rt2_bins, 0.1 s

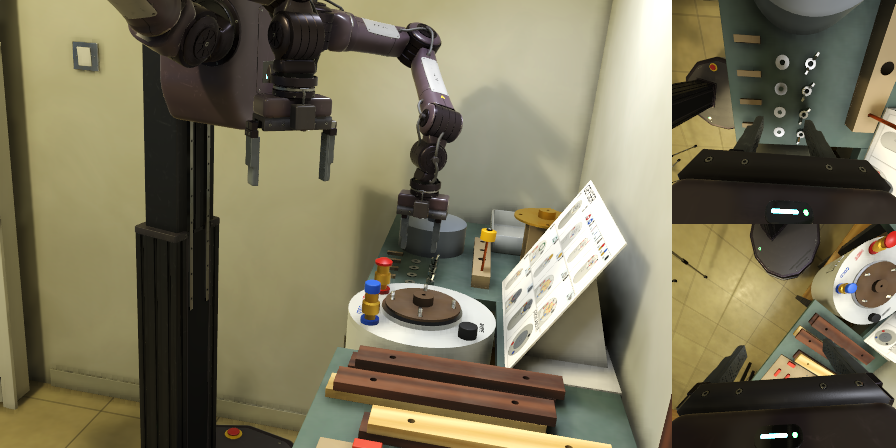R 322 -278 1158, 0 -1 -100, 58 82 -1, 110. L 371 253 894, 0 -1 -100, 98 21 0, 57. Base. Camera 833 -1193 1430, -40 86 -31, 90 44 6

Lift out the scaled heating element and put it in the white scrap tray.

0 128 128 128 128 128 128 0 136 113 132 129 128 115 122 128 128 128
